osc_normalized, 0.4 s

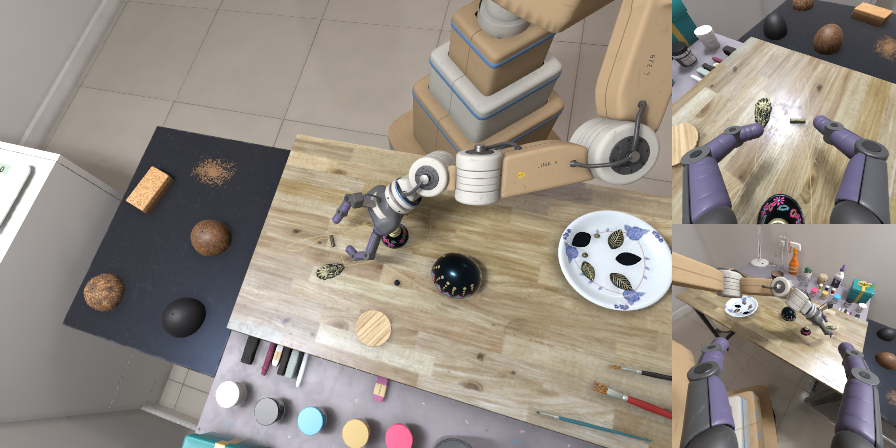R 296 68 360, 24 82 -52, 96 -27 2, 126, tips 0 -74 146, 0 74 147. L 600 297 60, 76 -16 -63, -22 -98 -2, 55, tips 0 42 143, 0 -30 132. Camera 619 589 839, -2 -38 -92, -87 47 -17

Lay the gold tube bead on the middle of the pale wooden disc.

[0.000, 0.000, 0.000, 0.000, 0.000, 0.000, -1.00, 0.000, 0.000, 0.000, 0.000, 0.000, 0.000, 0.006, -0.023, -0.120, -0.003, 0.061, -0.091, 0.38, 0.000, -0.071, -0.052, 0.000, 0.001, -0.003]
